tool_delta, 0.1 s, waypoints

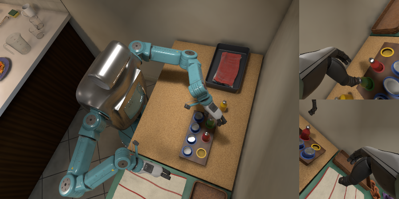R -151 972 98, 16 98 -7, 91 -17 -38, 60, tips 15 9 125, 21 84 125, 4 84 125. L 127 1013 356, 2 100 -2, -74 3 67, 60, tips 15 -9 125, 22 -84 126, 4 -85 126. Base. Camera 1984, -19 88 44, 98 21 0

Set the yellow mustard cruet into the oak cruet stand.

R501500500501500499499t500500500i500500500m500500500 L482503500500500501501t500500500i500500500m500500500
